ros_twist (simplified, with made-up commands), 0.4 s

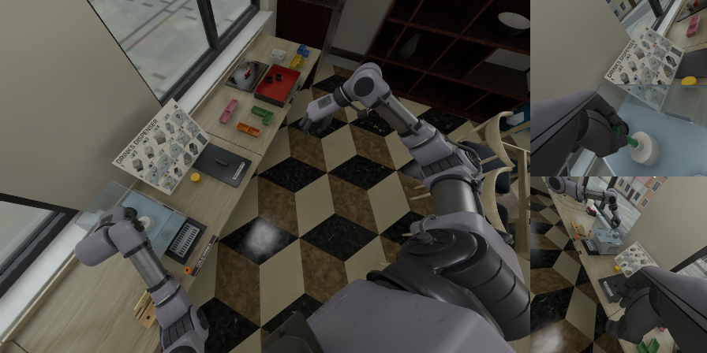R 450 -419 398, 0 0 -100, 47 88 0, 30, tips 15 24 124, 22 69 125, 5 69 125, -11 40 66, -27 37 59. L 579 315 267, 9 11 -99, -100 1 -8, 1, tips 15 -39 124, 21 -53 124, 5 -56 126, -12 -44 55, -28 -40 51. Base. Camera 208 -33 942, 32 -22 -92, -57 -82 0

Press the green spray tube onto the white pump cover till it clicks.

right_twist: {linear: {x: 0.000, y: 0.000, z: 0.000}, angular: {x: 0.00, y: 0.00, z: 0.00}}
right_gripper: {position: 0.030}
right_thumb: {thumb_x: 0.000, thumb_y: 0.000, thumb_z: 0.000}
right_index: {index_x: 0.000, index_y: 0.000, index_z: 0.000}
right_middle: {middle_x: 0.000, middle_y: 0.000, middle_z: 0.000}
right_ring: {ring_x: 0.000, ring_y: 0.000, ring_z: 0.000}
right_little: {little_x: 0.000, little_y: 0.000, little_z: 0.000}
left_twist: {linear: {x: 0.000, y: 0.000, z: -0.003}, angular: {x: 0.00, y: 0.00, z: 0.00}}
left_gripper: {position: 0.000}
left_thumb: {thumb_x: 0.002, thumb_y: -0.011, thumb_z: -0.009}
left_index: {index_x: 0.000, index_y: 0.003, index_z: -0.001}
left_middle: {middle_x: 0.000, middle_y: 0.006, middle_z: -0.006}
left_ring: {ring_x: 0.000, ring_y: 0.000, ring_z: 0.000}
left_little: {little_x: 0.000, little_y: 0.000, little_z: 0.000}
cmd_vel: {linear: {x: 0.000, y: 0.000}, angular: {z: 0.000}}
